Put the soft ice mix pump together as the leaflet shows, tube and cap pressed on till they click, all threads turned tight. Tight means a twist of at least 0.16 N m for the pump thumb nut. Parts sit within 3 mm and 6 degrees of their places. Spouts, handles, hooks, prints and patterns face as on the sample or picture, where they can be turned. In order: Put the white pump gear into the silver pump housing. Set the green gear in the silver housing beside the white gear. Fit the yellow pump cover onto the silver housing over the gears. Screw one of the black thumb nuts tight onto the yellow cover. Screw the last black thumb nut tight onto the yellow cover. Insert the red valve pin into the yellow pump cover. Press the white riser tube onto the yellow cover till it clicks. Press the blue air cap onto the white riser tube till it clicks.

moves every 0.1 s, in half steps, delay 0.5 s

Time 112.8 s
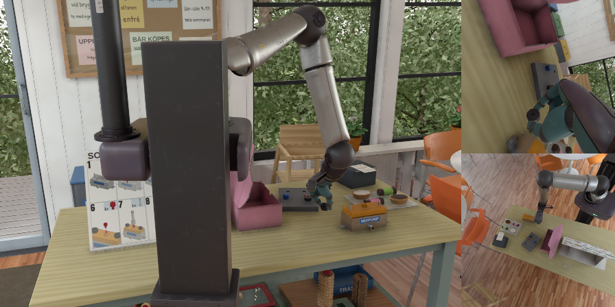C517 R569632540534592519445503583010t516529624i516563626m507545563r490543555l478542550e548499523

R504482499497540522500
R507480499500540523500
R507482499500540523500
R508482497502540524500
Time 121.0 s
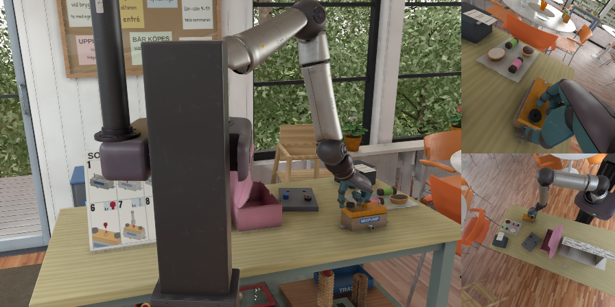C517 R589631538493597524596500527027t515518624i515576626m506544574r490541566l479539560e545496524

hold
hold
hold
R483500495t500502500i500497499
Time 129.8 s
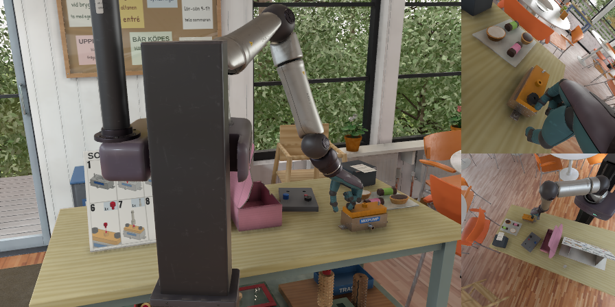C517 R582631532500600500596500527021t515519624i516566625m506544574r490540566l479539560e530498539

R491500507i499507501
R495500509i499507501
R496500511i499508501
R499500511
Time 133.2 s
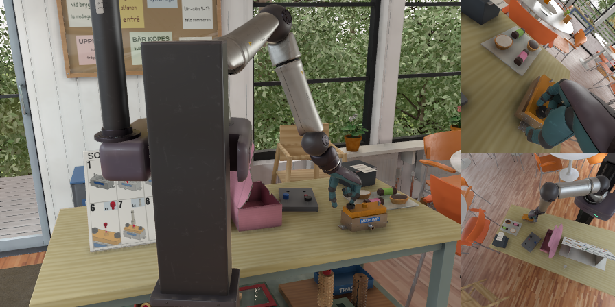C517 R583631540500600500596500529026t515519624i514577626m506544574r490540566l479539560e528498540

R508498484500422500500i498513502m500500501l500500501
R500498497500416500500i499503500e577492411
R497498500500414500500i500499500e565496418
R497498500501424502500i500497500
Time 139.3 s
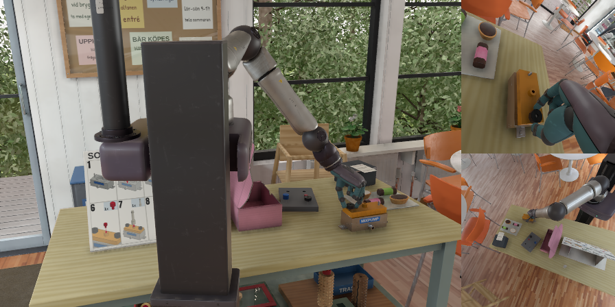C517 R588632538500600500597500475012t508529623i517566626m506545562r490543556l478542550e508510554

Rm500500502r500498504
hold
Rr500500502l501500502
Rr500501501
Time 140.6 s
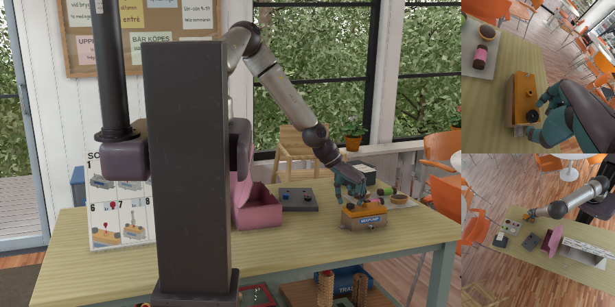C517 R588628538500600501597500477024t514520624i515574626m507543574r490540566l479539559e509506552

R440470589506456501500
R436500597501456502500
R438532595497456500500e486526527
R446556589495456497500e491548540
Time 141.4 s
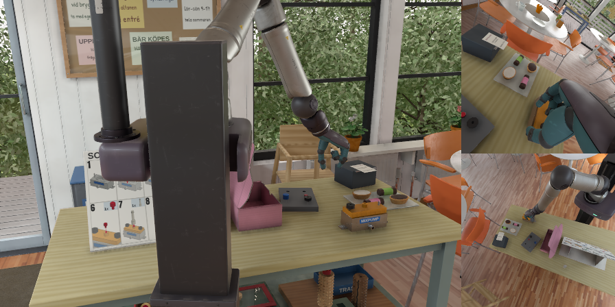C517 R575605557497599512597500524024t514520624i515575626m507543574r490540566l479539560e516474534

R486572527492472493500e505568529
R491552515493482495500e503550520
R497528505498490497500e502530512
R498510501
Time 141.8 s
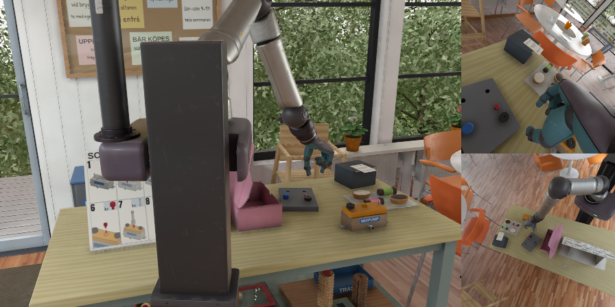C517 R567617572497600506587500549024t514520624i515575626m507543574r490540566l479539560e515484541

hold
hold
hold
R498516504
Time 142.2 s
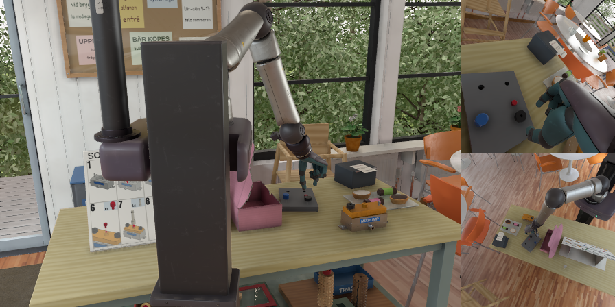C517 R564631577500600500577500564024t514520624i515575626m507543574r490540566l479539560e516496547

R497534510
R496544511
R498540507
R497534502
R498528501
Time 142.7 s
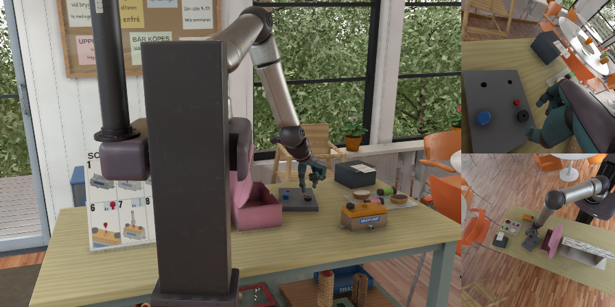C517 R564632578500600500576500565024t514520624i515575626m507543574r490540566l479539560e516498547

R499518498
hold
hold
hold
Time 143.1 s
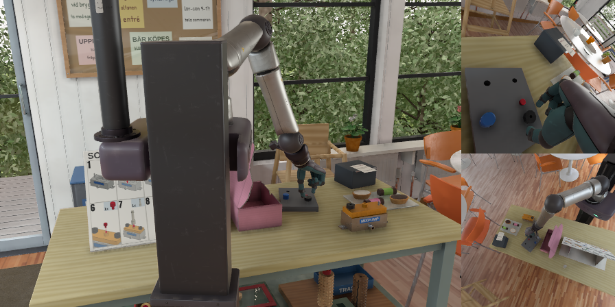C517 R563639579500600500576500565024t514520624i515575626m507543574r490540566l479539560e515504550

Rt500504501i500494500
R499500498
Rt500505500i500493500
Rt500506500i500493500
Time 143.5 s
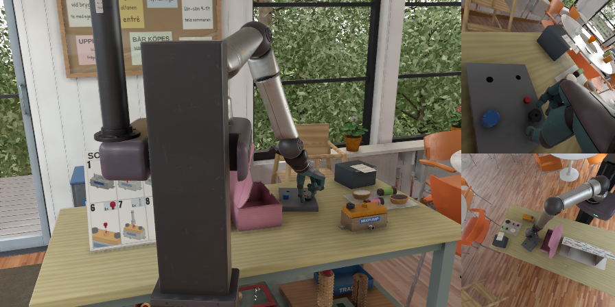C517 R563642580500600500576500565024t514520624i515575626m507543574r490540566l479539560e516508550

Rt500506500i500493500
Ri501493500
Rt500505500i501493500
Rt501507498i501493498
Rt502513496i502487495m500500497r500500497l500501498
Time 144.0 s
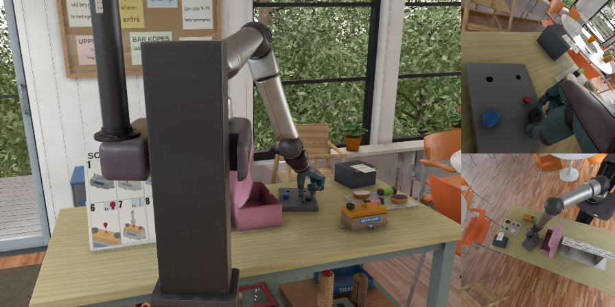C517 R563643580500600500576500565018t515523625i515569626m507543574r490540566l479539560e516508550

Rt502519494i503482493l501500497
Ri503483494m500500497l501501497
Rt502519494i503483494m500500497r500500497l501501497
Rm500500497
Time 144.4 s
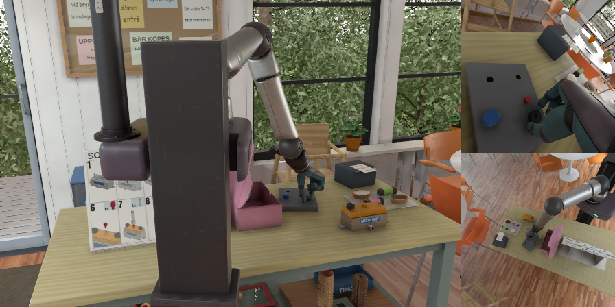C517 R563643580500600500576500565011t515527625i515564626m507543574r490540566l479539560e516508550

Rm500500497r500500497l500500498
Rm500500497r500500497l500500498
hold
R500494497m500500497r500501497l500501498
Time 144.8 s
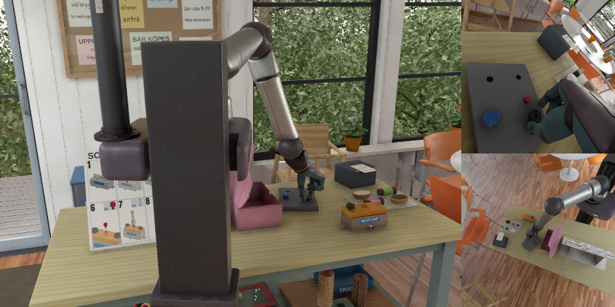C517 R563643580500600500576500565009t515528625i516562625m507544571r490540563l479539557e516508550

R499476496502500503500
R500452487508500507500i502482494m500500497r499501498l500501498
R500432462517500515500
R500422429525500521500
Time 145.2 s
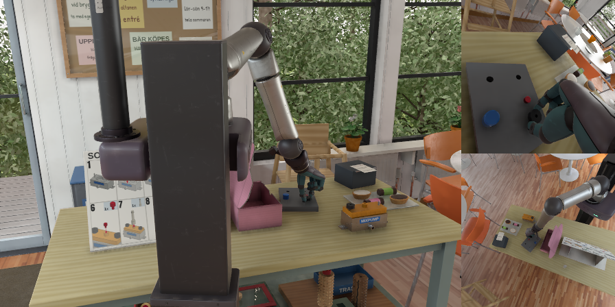C517 R563643580500600500576500565009t515529624i516562626m507544568r491540560l479540554e516508550

R498422402529498523500m500501499r500502499
R500428388529496523500e623430353
R512436383523496520500e604444351
R529442385517494515500
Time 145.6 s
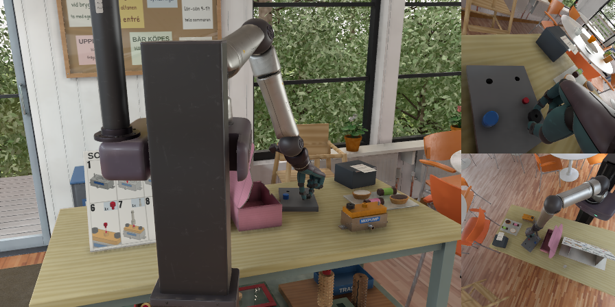C517 R563639579499600501576500565009t515529624i516562626m507544565r490541557l479541552e518504549

R558450400507494509500
R585460417502492503500
R608474442495488497500
R621488462490486490500
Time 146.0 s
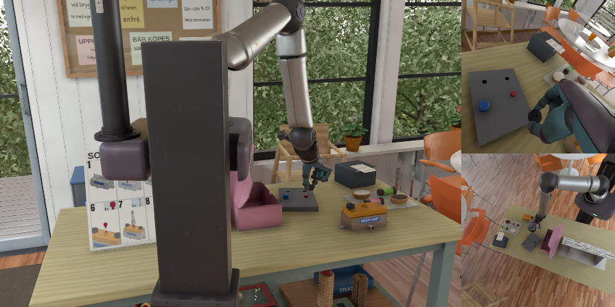C517 R563626565487598516576500565009t515529624i515563626m507545563r490542556l478541551e538490529

R629500482485484484500
R627510493482482481500
R624518501479480476500
R615526506480478475500
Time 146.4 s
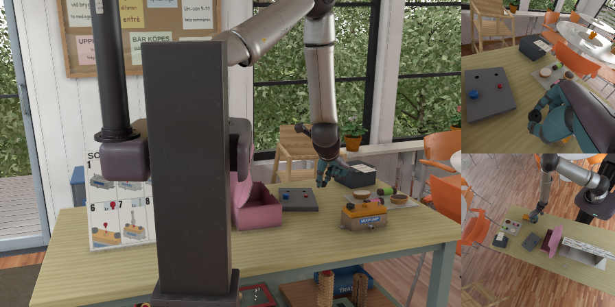C517 R571617548480595522573500568009t515529624i515563626m507545563r490543556l478541551e551483505

R589532509483482478500
R560536508488486482500
R529540505
R513538500
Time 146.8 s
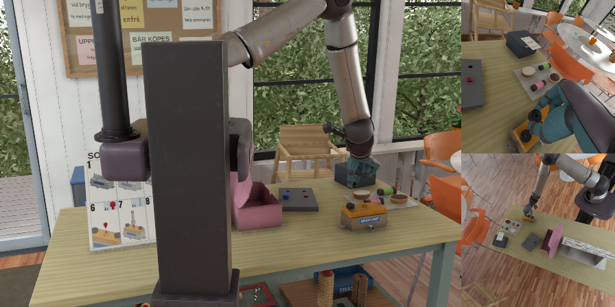C517 R594617544485598513566500575009t515529624i515563626m507545563r490543556l478541551e557486495

R503526498
R499510498499500498500
hold
hold
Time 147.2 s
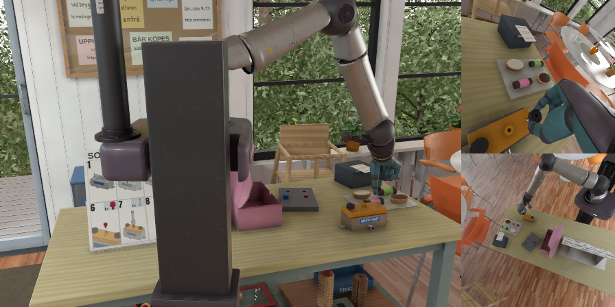C517 R610621545496600502558501581009t515529624i515563626m507545563r490543556l478541551e559495499

hold
hold
R496500498
R496502498
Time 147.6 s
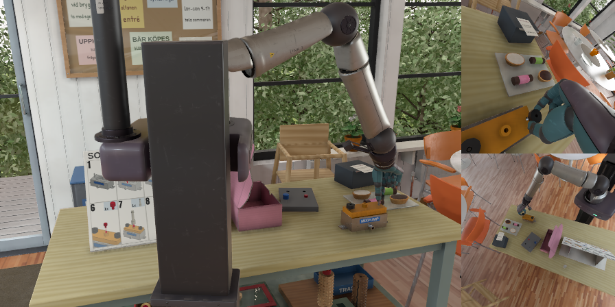C517 R613628545500600500557500582009t515529624i515563626m507545563r490543556l478541551e561500500

R496506498
R498510497
R499512498
R499512498
R497510500
R497510500
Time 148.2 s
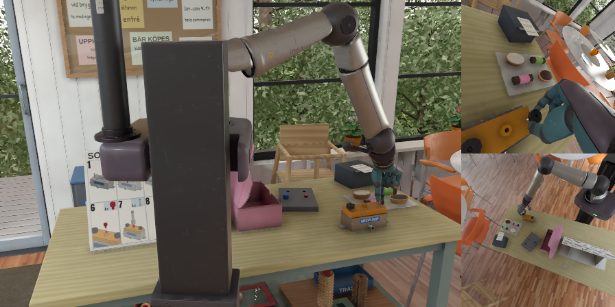C517 R613628545500600500557500582009t515529624i515563626m507545563r490543556l478541551e561500500

hold
R499502498
R499498498
hold
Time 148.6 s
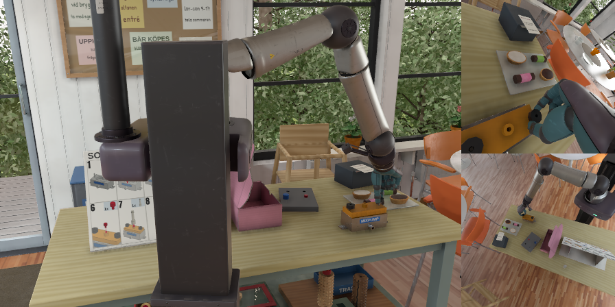C517 R613630545500600500557501582009t515529624i515563626m507545563r490543556l478541551e561502500

hold
hold
hold
hold
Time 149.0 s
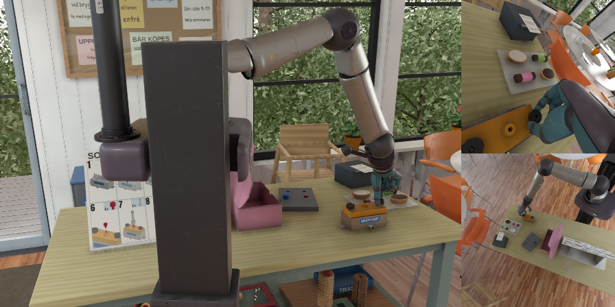C517 R613631545500600500557500582010t515529624i515562626m507545563r490543556l478541551e562503500

Rt501510498i502490497
Rt500501500i500499500
Rt500498500i500502500
Rt500496500i499504500
Rt500492499i500511499m500500502r500499502l500499502
Rt500490499i500512499m500499505r500499504l500499503
Rt500495500i500508500m500500506r500499503
Rm499500506r500499506l501499505
Rm499500506r500500504
Ri500499500m500499505r500500504l500500503
R494498492r500500502l500500502
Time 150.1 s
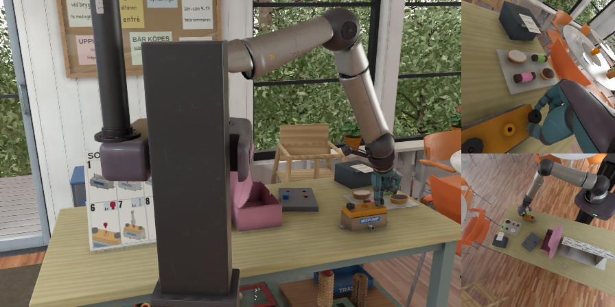C517 R613631545500600500557500582017t515524625i515567626m507545563r490543556l478541551e562503500

R484496480m500500502r500500502l500500502
R482494471
R491494469r500499501
R499496470r500499501
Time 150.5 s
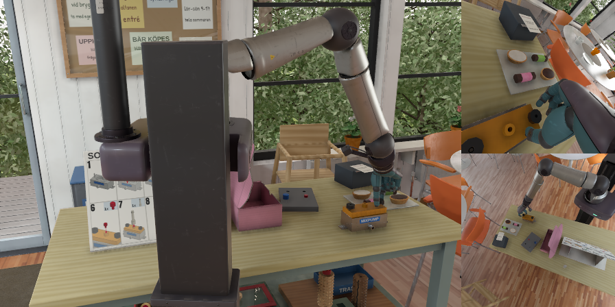C517 R613631545500600500557500582026t515519624i515575626m506544570r490541561l479540556e562503500

R499498467
R492500468i501493499
R482500471i501490499
R472500481i502488499
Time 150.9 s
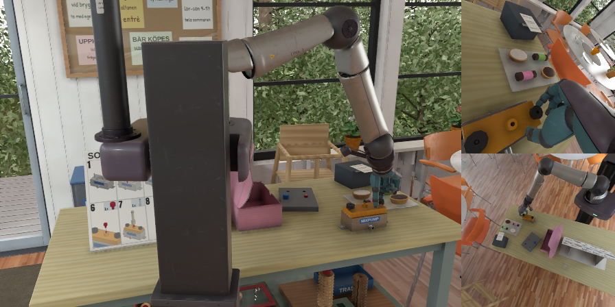C517 R611631543500600500557500582025t515519624i515575626m506544574r490541565l479539559e562501499

R465500492i503488499
R465498507i503492499
R471500518i501497500
R482500525i500501501
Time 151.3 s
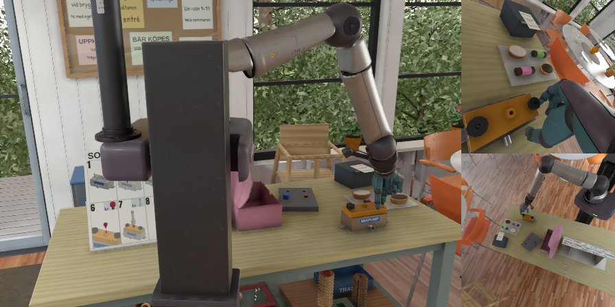C517 R612631538500600500557500582029t515519624i514582626m506544574r490540566l479540559e562500496

R493500526i500503501
R503500526i500505501
R513498523i499506501
R522498515i498509501e509512485
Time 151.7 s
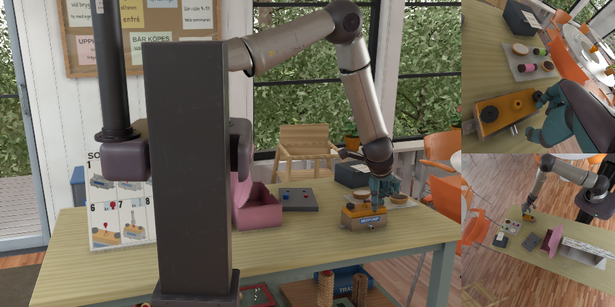C517 R607631535500600500557500582022t515519624i516568624m506544574r490540566l479540559e562498496

R529498505i498509501
R531498491i498510501
R530498476i497508500
R518500471
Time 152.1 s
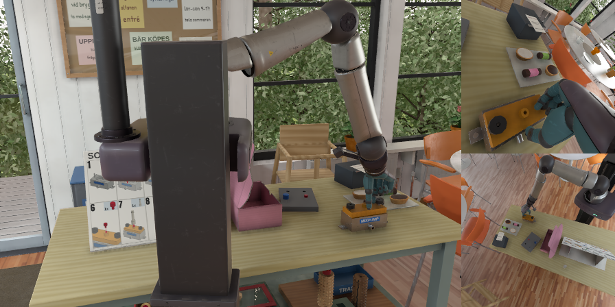C517 R605631540500600500557500582021t515519625i517566624m506544574r490540566l479540559e561499499

R505500468i498498500
R494500469i500495500
R483498472i501493500
R475500479i502490500
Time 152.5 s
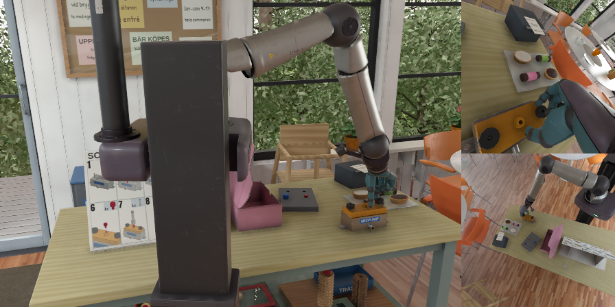C517 R609631543500600500556500583026t515519625i516577626m506544574r490540566l479540559e562501497

R466500489i502488499
R464500503i503487499
R467500519i502492499
R480500526
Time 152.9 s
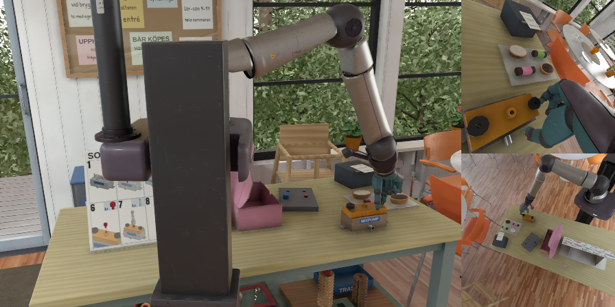C517 R612631539500600500557500582029t515519624i513583626m506544574r490540566l479540559e563501494

R490500529i500501500
R501500527i500504501
R513500523i500506501
R522498515i499508502e510516484
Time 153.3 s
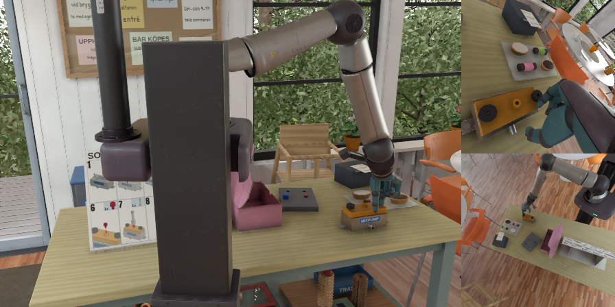C517 R608631535500600500557500582023t515519624i514571625m506544574r490540566l479540559e562499494

R529498505i499510502
R529498495i498510501
Ri498509501
Ri498503500
